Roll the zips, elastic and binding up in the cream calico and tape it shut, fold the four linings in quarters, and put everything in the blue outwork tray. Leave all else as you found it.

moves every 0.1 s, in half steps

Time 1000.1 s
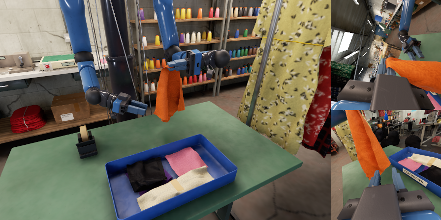C530 R479599424596523485485499401034e388560501 L503553431404506474503599515006e510558509

R511504518498530493500
R516502517498530491500
R514504515498528491497
R508504509499518496500
hold
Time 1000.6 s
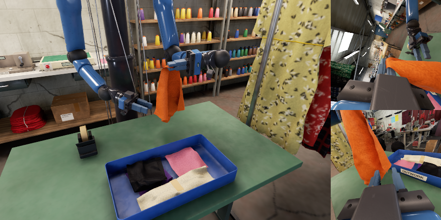C530 R482600428591517462461500408031e378558504 L503553431404506474503599515006e510558509

hold
hold
R500500500
R500500500
hold
hold
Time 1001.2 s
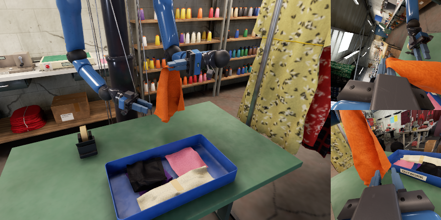C530 R482600428591517462461500408031e378558504 L503553431404506474503599515006e510558509

hold
hold
hold
hold
hold
hold
